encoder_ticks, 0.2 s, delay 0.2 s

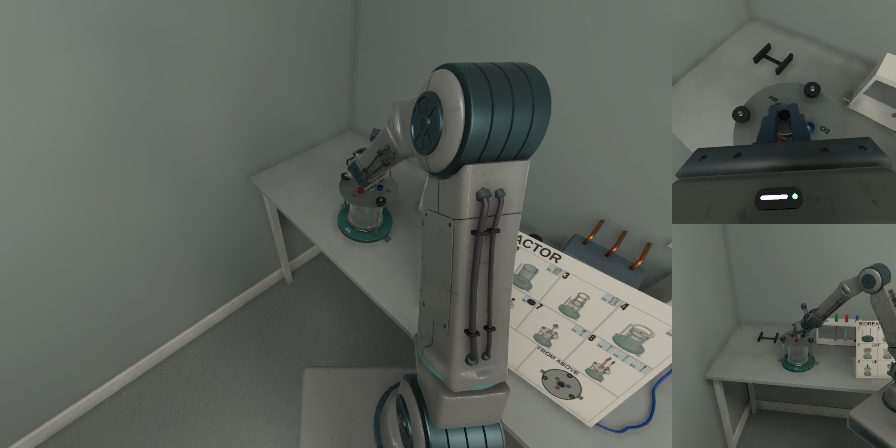R joints -5 25 7 115 -119 22 -48, 676 52 223, 78 -14 -61, -18 -98 0, 15. Torso joints 574. Base. Camera 3 151 733, 67 0 -74, 1 -100 0
1992,2333,2128,3354,700,2295,1496,15,574,0,0,2048

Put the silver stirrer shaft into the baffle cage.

2008,2350,2145,3360,651,2312,1541,8,574,0,0,2048
